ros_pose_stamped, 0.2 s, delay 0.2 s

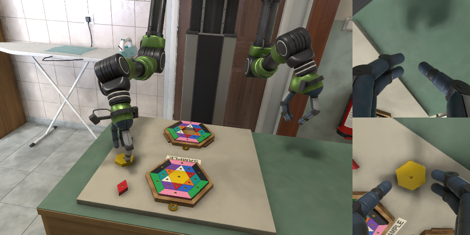R 599 -216 892, 0 0 -100, -81 -59 0, 60, tips 0 -39 145, 12 38 146, -12 38 147. L 422 303 978, 0 0 -100, 58 81 -1, 21, tips 0 20 145, 12 -19 147, -12 -18 147. Base. Camera 1164 7 1307, -89 -11 -45, -15 99 5
right_pose: {position: {x: 0.5985, y: -0.2158, z: 0.8919}, orientation: {x: -0.891, y: 0.454, z: 0.001, w: 0.001}}
right_gripper: {position: 0.0597}
right_thumb: {thumb_x: 0.0000, thumb_y: -0.0388, thumb_z: 0.1453}
right_index: {index_x: 0.0115, index_y: 0.0379, index_z: 0.1465}
right_middle: {middle_x: -0.0115, middle_y: 0.0379, middle_z: 0.1467}
left_pose: {position: {x: 0.4218, y: 0.3032, z: 0.9781}, orientation: {x: -0.306, y: -0.952, z: 0.003, w: 0.000}}
left_gripper: {position: 0.0209}
left_thumb: {thumb_x: 0.0000, thumb_y: 0.0195, thumb_z: 0.1454}
left_index: {index_x: 0.0115, index_y: -0.0186, index_z: 0.1465}
left_middle: {middle_x: -0.0115, middle_y: -0.0183, middle_z: 0.1470}
base: {forward: 0.0000, left: 0.0000, turn_left: 0.000}

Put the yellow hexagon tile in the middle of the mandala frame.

right_pose: {position: {x: 0.5984, y: -0.2158, z: 0.8668}, orientation: {x: -0.891, y: 0.453, z: 0.001, w: 0.000}}
right_gripper: {position: 0.0600}
right_thumb: {thumb_x: 0.0000, thumb_y: -0.0388, thumb_z: 0.1451}
right_index: {index_x: 0.0115, index_y: 0.0383, index_z: 0.1465}
right_middle: {middle_x: -0.0115, middle_y: 0.0382, middle_z: 0.1467}
left_pose: {position: {x: 0.4218, y: 0.3031, z: 0.9782}, orientation: {x: -0.306, y: -0.952, z: 0.003, w: 0.001}}
left_gripper: {position: 0.0210}
left_thumb: {thumb_x: 0.0000, thumb_y: 0.0194, thumb_z: 0.1453}
left_index: {index_x: 0.0115, index_y: -0.0184, index_z: 0.1465}
left_middle: {middle_x: -0.0115, middle_y: -0.0182, middle_z: 0.1470}
base: {forward: 0.0001, left: 0.0001, turn_left: 0.000}
